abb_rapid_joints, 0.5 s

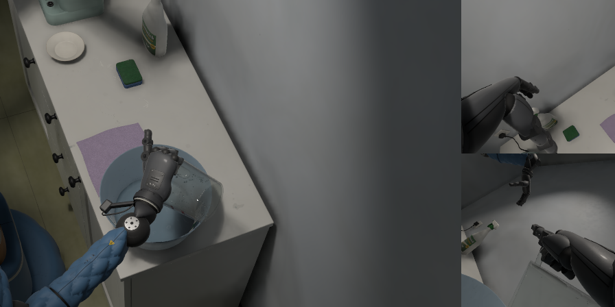R joints 16 55 -21 106 -36 18 85, 550 -250 247, 67 49 -56, 34 47 82, 0, tips 69 94 79, 25 42 59, 6 45 57, -14 42 49. L joints 104 29 -70 95 67 -98 60, 563 121 447, 0 0 -100, -100 0 0, 96, tips 17 13 122, 29 -106 123, 6 -107 125, -18 -107 121. Torso joints 392. Camera 187 -981 1592, 31 43 -85, 90 -41 12
T_ROB_R: MoveAbsJ [16.1,55.2,-21.2,105.8,-36.4,17.5,84.6], vmax, fine, tool0;
T_ROB_R: g_MoveTo 0.0;
T_ROB_R: Set_thumb [68.9,94.4,79.0];
T_ROB_R: Set_index [24.9,41.8,58.9];
T_ROB_R: Set_middle [5.6,45.1,57.4];
T_ROB_R: Set_ring [-13.6,41.8,48.6];
T_ROB_L: MoveAbsJ [104.0,29.0,-69.9,95.1,67.0,-97.7,60.3], vmax, fine, tool0;
T_ROB_L: g_MoveTo 96.0;
T_ROB_L: Set_thumb [16.9,12.6,122.0];
T_ROB_L: Set_index [29.1,-106.0,123.5];
T_ROB_L: Set_middle [5.6,-106.9,124.6];
T_ROB_L: Set_ring [-18.0,-107.0,121.0];
Set_torso [392.0];

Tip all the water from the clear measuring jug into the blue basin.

T_ROB_R: MoveAbsJ [16.2,55.4,-21.3,105.9,-36.5,17.4,84.7], vmax, fine, tool0;
T_ROB_R: Set_thumb [66.4,95.4,79.4];
T_ROB_R: Set_index [24.8,43.5,58.1];
T_ROB_R: Set_middle [5.6,47.4,54.8];
T_ROB_R: Set_ring [-13.6,44.1,47.4];
